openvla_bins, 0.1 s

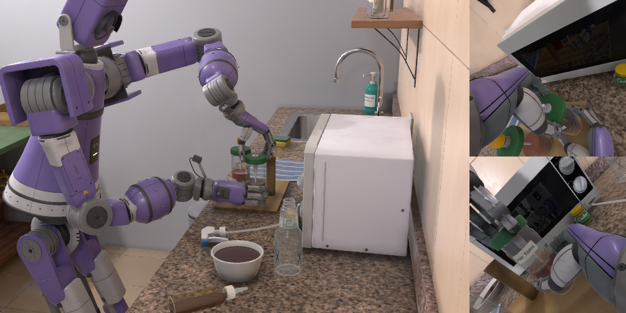R 67 93 1727, 75 1 67, 65 21 -73, 47, tips 17 12 124, 21 74 125, 4 75 125, -13 77 122. L 61 0 1697, 0 96 29, -96 8 -26, 57, tips 16 -10 125, 21 -83 126, 4 -82 125, -12 -78 122. Base. Camera 646, -1 -96 -29

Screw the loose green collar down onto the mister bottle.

128 128 128 128 128 128 85 128 128 128 128 128 128 128 128 128 128 128 128 128 128 128 129 169 141 109 128 129 128 128 129 128 128 128 128 128 128 128 128 128 128
